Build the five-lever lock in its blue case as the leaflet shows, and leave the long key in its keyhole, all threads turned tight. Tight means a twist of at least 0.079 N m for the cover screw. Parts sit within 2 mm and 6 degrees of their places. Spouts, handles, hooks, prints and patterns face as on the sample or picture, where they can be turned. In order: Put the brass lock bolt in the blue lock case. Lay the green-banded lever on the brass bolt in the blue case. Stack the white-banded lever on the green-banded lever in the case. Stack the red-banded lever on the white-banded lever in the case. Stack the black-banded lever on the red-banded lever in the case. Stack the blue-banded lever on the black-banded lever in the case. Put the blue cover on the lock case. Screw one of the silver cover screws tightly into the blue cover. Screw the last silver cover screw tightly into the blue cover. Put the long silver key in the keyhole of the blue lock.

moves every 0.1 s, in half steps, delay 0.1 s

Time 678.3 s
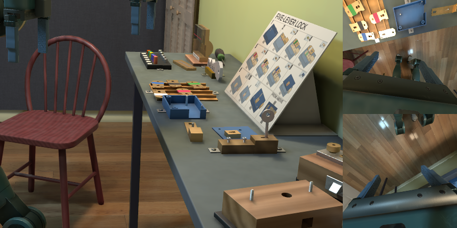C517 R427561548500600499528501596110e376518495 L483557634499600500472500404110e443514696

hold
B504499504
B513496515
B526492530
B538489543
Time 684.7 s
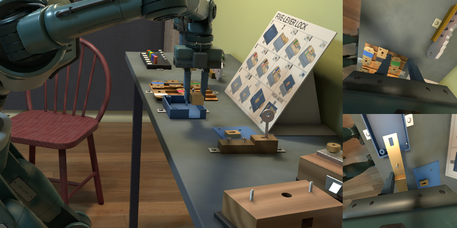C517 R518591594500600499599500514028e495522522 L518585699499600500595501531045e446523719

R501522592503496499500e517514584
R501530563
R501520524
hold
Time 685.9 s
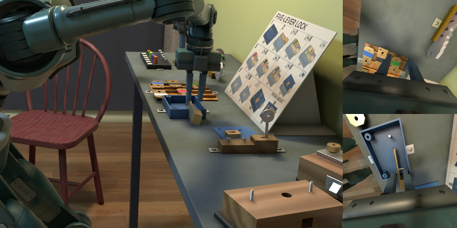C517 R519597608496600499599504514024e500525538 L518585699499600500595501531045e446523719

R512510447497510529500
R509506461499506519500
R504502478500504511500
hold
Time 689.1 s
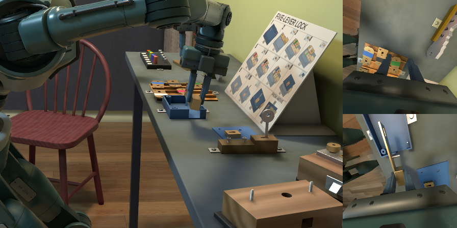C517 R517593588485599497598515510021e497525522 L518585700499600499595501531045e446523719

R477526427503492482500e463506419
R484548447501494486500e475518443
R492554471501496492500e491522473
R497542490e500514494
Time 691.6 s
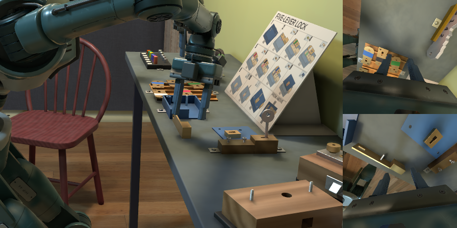C517 R514596569484595474585499447057e494521517 L518585699499600500595501531045e446523719

R504498500481570521500
R504502501485568522500
R503506503489566524500
R502508505492556521500
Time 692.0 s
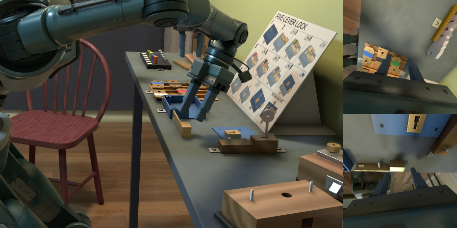C517 R515596569457587476547499412057e497525523 L518585699499600500595501531045e446523719

R500508504496540516500
R499506502499522508500
hold
hold
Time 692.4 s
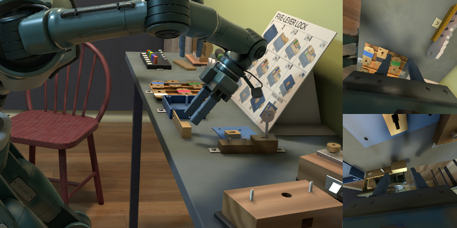C517 R515597570441580489517499401057e498530523 L518585699499600500595501531045e446523719

hold
R496512500499500502500e500500504
R491524501501502503500
R489528500
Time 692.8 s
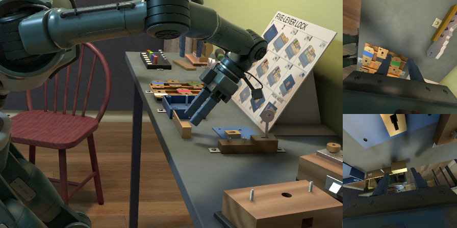C517 R515598570441580489516499401057e499530523 L518585699499600500595501531045e446523719

R493524497
R496518499499500502500
R497512501
hold
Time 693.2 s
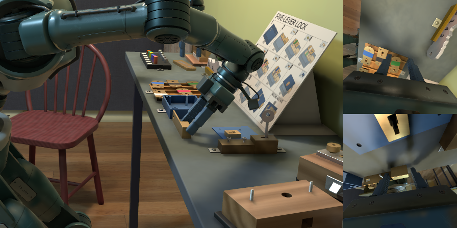C517 R513604570440579490515499401057e499532523 L518585699499600500595501531045e446523719

hold
hold
R500500500502500501460
R500500500502500501460
R500500500500500500460
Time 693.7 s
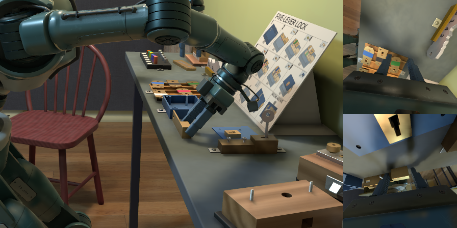C517 R513604570440579490516500401056e499533523 L518585699499600500595501531045e446523719

R500500500500500500460
R500500500500500500490
R500500500500500500490
R500492500500500500490
R500478500
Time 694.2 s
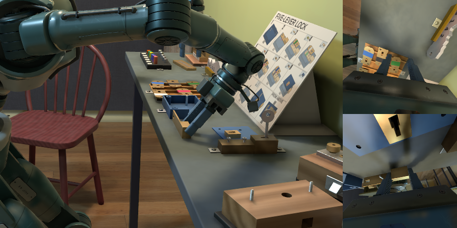C517 R513604570439579491516500401044e499533523 L518585699499600500595501531045e446523719

R501460503501500492500
R503448508502500477500
R505446519506500462500
R509452533509500448500
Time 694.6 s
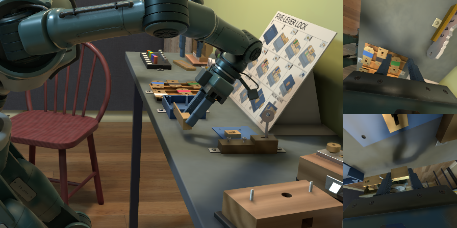C517 R513597570446584491516499401044e497528520 L518585699499600500595501531045e446523719

R509466544510500442500
R510478551509500439500e471442493
R510486551509500439500
R511490549511500440500
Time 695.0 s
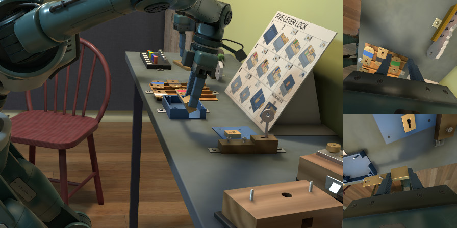C517 R515590579486599497516499401044e491515516 L518585699499600500595501531045e446523719

R511494549511500440500
R509496549509500439500
R508496550509500439500
R509496553509498437500
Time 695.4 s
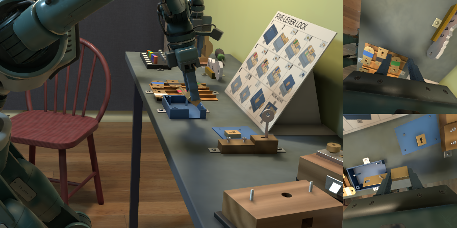C517 R518589590531595504516499401044e486505521 L518585699499600500595501531045e446523719

R509502553509498439500
R507512554510500442500
R505518547510500452500
R504520527508500469500
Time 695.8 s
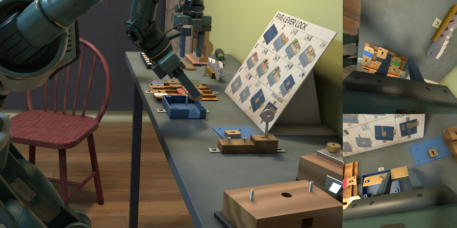C517 R519590602569571510516498401044e488502539 L518585699499600500595501531045e446523719

R503516510504500484500
R499508502
R500500500501500498500
R500498500501500498500
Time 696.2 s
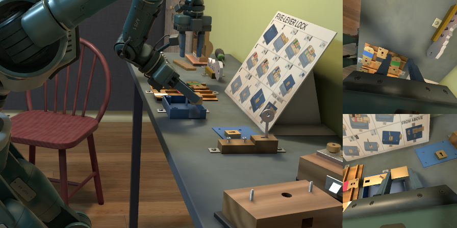C517 R519593606579560513516499401044e491507548 L518585699499600500595501531045e446523719

hold
hold
R497504501
R496508500497500501500
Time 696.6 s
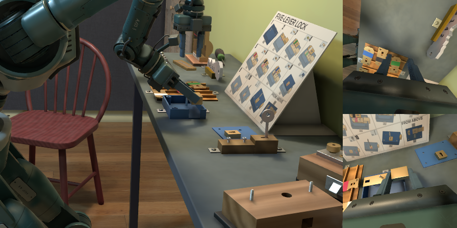C517 R519593606579560513516499401044e491507548 L518585699499600500595501531045e446523719

R496512500
R498512499
R500512500
R500512500
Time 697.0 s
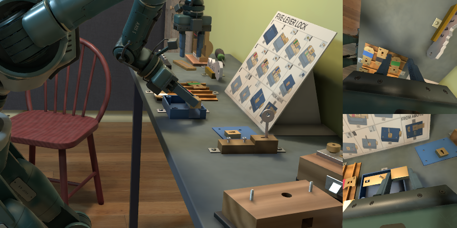C517 R519596606579560512517498401044e492509549 L518585699499600500595501531045e446523719

hold
hold
R500508500
R500514500e503506510
R500522500
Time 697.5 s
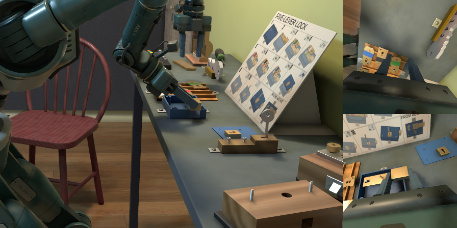C517 R519597606579560512516498401044e493510550 L518585699499600500595501531045e446523719

R500532500
R501538498
R501542498
R501544498
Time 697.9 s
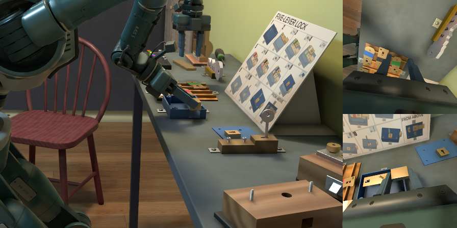C517 R519597606581557512516498401044e493510552 L518585699499600500595501531045e446523719

hold
hold
R501530498
R501516498
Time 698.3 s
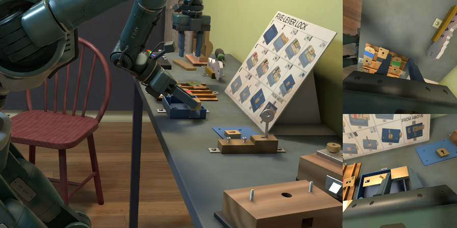C517 R519597606582557512516498401044e493511552 L517585699499600500595501531045e446523719

R501508498
R501500498e495492496
R498498499
hold
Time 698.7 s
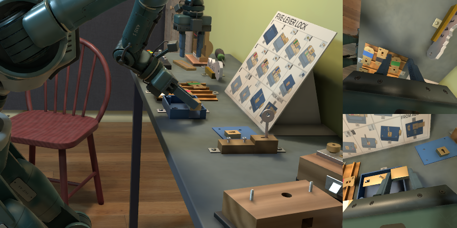C517 R519597606579560512516498401044e493509550 L518585699499600500595501531045e446523719

hold
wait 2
R500504500502500501500
R499508502504500501500
hold
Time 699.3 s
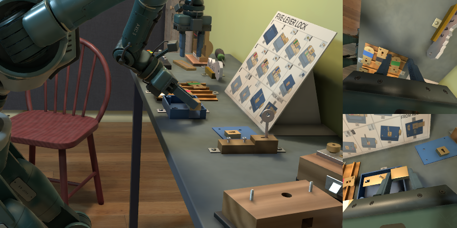C517 R519597606579560512516499401044e492509550 L518585699499600500595501531045e446523719

hold
R500506500500498500500
R502504501502496501500
hold
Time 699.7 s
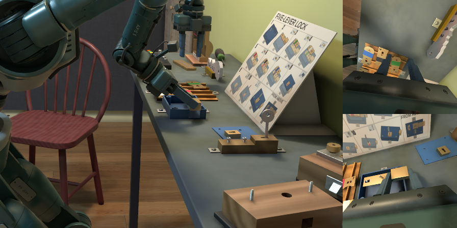C517 R519597606579560513517499401044e493510550 L518585699499600500595501531045e446523719

R501506498499498502500
hold
R500498500
hold
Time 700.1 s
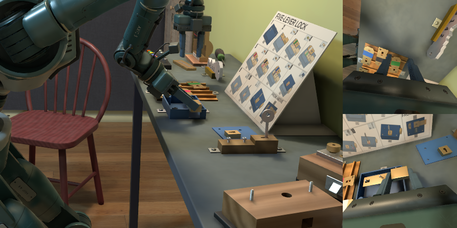C517 R519598606578561514518499402044e493510549 L518585699499600500595501531045e446523719

hold
R500502500
R500506500
R500510500
R500512500
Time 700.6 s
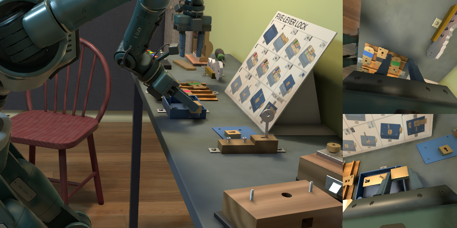C517 R519599606578561514518499402044e493511549 L518585699499600500595501531045e446523719

R500514500
R500514500
R500510500
R500506500
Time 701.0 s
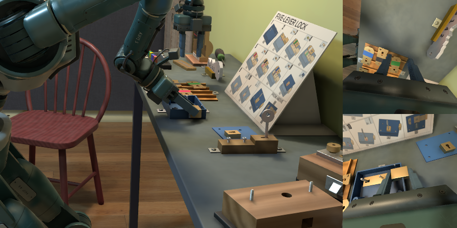C517 R519602606578561514518500402044e495513550 L518585699499600500595501531045e446523719

hold
R500502500
hold
hold
R500502500498500499510 L502506490
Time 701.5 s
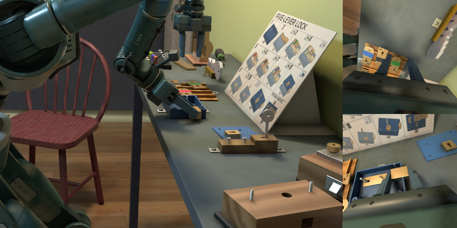C517 R519603606578561515518500402044e495514550 L518585699499600500595501531045e446523719

R500500500498500499504 L506514479
R500490500e493486502 L511526459
R498478499e489478496 L515536444
R498470499e487474489 L517546440
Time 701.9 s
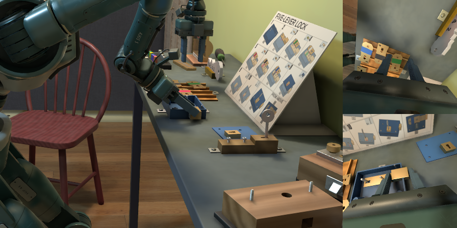C517 R519602606578561514518500402048e494513551 L520589693499600500595501531045e449524717

R501462498499500502500e486470482 L514550447
R505454491499500508500e478460462 L509542467
R512450479497498518494e471454437 L503530486
R526458456493498534500e474472396 L500516496
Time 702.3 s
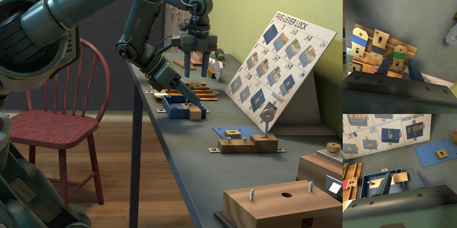C517 R520593604576564514519500402048e491506546 L522599684499600500595501531045e456526713

R538470435491498546500e486510366
R546488421489496556500e492536370
R548502416488494560500
R547504417486494559500
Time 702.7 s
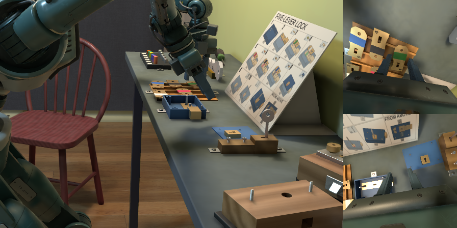C517 R528588590548587509520499402042e487506521 L522600683499600500595501531045e456527713

R544504419486494559500
R540504423489494551500
R538502429490494541500
R529500447492496525500
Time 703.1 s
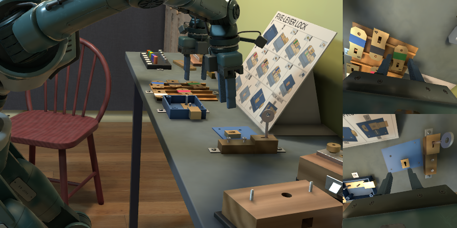C517 R538589572510599502524499403042e489515513 L522600684499600500595501531045e456527713

R519500469495498513500
R510500485
hold
hold
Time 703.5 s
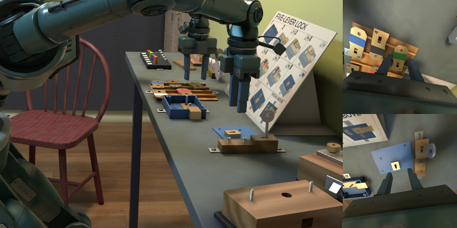C517 R542589566501600499525499403042e491518513 L522600684499600500595501531045e456527713

R500500500500500500500
hold
L500502500
L499512502
L499522502
L499522502
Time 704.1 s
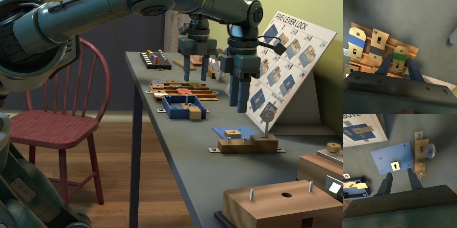C517 R542589566501600499525499403042e491518513 L522602684499600500595501531045e456527713

L498516499
hold
L500502500
hold
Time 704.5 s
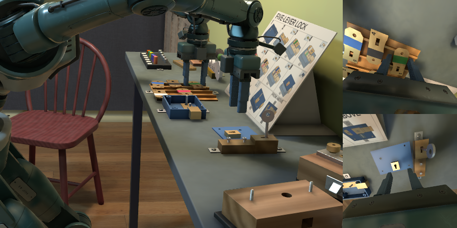C517 R542589566501600499525499403042e491518513 L522604684499600500595501531045e456529713

hold
L500500500501500498460
L500500500501500498460
L500500500500500500460
L500500500500500500490
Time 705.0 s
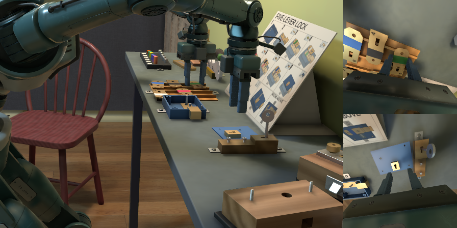C517 R542589566501600499525499403042e491518513 L522604684500600500595500531036e456528713

L500496500500500500490
L501484498500500500490
L499470491500502500500
L495458464500504500500
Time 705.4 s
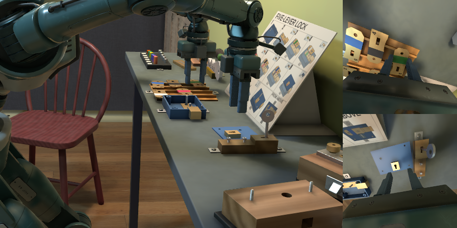C517 R542589566501600499525499403042e491518513 L522602684500600500595500531036e456528713

L490454432500506500500
L489466408500506500500e525470464
L489486397499508502500
L488496392499508502500
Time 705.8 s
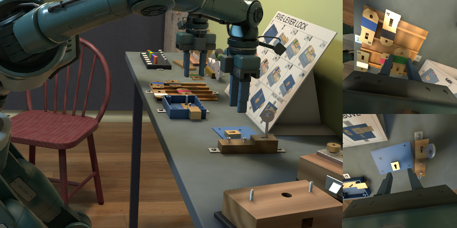C517 R542589566501600499525499403042e491518513 L520594668500600500596500527036e458523709

L486500392500508500500
L486500392500508500500
L486500392498508499500e536488441
L487504394498508499500e535490437
